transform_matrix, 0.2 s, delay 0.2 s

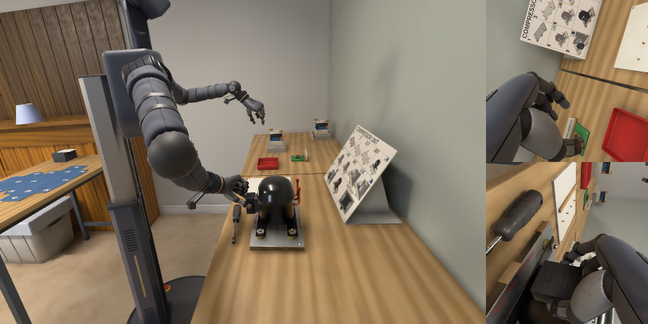R 338 -200 102, 75 -23 -62, 30 95 1, 30, tips 19 15 125, 25 74 126, 6 45 62, -10 43 56, -22 42 51. L 541 330 277, 28 20 -94, -58 82 0, 28, tips 15 -16 125, 15 -76 125, 6 -43 74, -10 -40 66, -21 -39 60. Base. Camera 153 -1030 538, 19 93 -32, 97 -23 -8
right matrix: -0.587 0.303 0.751 0.338 0.193 0.953 -0.233 -0.200 -0.786 0.008 -0.618 0.102; gripper: 0.030; thumb: 0.019 0.015 0.125; index: 0.025 0.074 0.126; middle: 0.006 0.045 0.062; ring: -0.010 0.043 0.056; little: -0.022 0.042 0.051
left matrix: -0.768 -0.575 0.281 0.541 -0.541 0.818 0.195 0.330 -0.342 -0.002 -0.940 0.277; gripper: 0.028; thumb: 0.015 -0.016 0.125; index: 0.015 -0.076 0.125; middle: 0.006 -0.043 0.074; ring: -0.010 -0.040 0.066; little: -0.021 -0.039 0.060
base: 0.000 0.000 0.000

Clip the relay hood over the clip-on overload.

right matrix: -0.602 0.292 0.744 0.335 0.177 0.957 -0.232 -0.201 -0.779 -0.008 -0.627 0.097; gripper: 0.016; thumb: 0.019 0.014 0.125; index: 0.024 0.075 0.126; middle: 0.006 0.045 0.063; ring: -0.010 0.043 0.057
left little: -0.022 -0.039 0.059
